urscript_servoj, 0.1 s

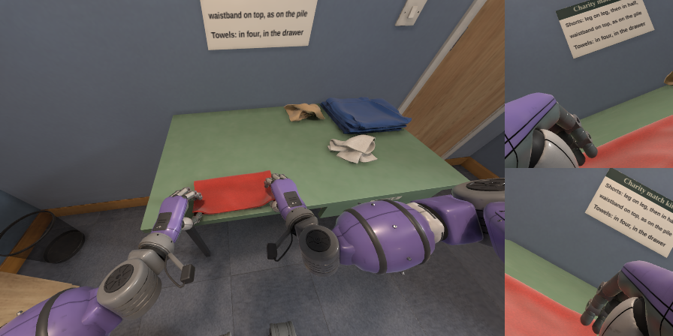R joints 85 52 -107 135 -33 -82 109, 448 -106 813, 57 14 -81, 82 0 57, 33, tips 15 23 124, 21 71 125, 4 71 126, -13 71 121. L joints 31 53 -48 135 -36 -50 90, 435 106 815, 55 -31 -78, -82 0 -57, 33, tips 15 -23 124, 21 -70 125, 4 -71 125, -12 -71 122. Torso joints 369. Base. Head -9 49. Camera 182 -12 1246, 65 -10 -75, -15 -99 0
servoj([1.4814, 0.9148, -1.8762, 2.3481, -0.5794, -1.4246, 1.8985]) # right
rq_move(169) # right
set_thumb([0.015, 0.023, 0.124]) # right
set_index([0.021, 0.071, 0.125]) # right
set_middle([0.004, 0.071, 0.126]) # right
set_ring([-0.013, 0.071, 0.121]) # right
servoj([0.5383, 0.9192, -0.8428, 2.3577, -0.6306, -0.8640, 1.5727]) # left
rq_move(168) # left
set_thumb([0.015, -0.023, 0.124]) # left
set_index([0.021, -0.070, 0.125]) # left
set_middle([0.004, -0.071, 0.125]) # left
set_ring([-0.012, -0.071, 0.122]) # left
set_torso([0.369])
set_base([0.000, 0.000, 0.0000])
set_head([-0.1516, 0.8507])

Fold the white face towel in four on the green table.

servoj([1.4808, 0.9192, -1.8762, 2.3541, -0.5807, -1.4262, 1.8964]) # right
rq_move(168) # right
servoj([0.5372, 0.9226, -0.8412, 2.3660, -0.6266, -0.8688, 1.5696]) # left
rq_move(170) # left
set_thumb([0.015, -0.024, 0.124]) # left
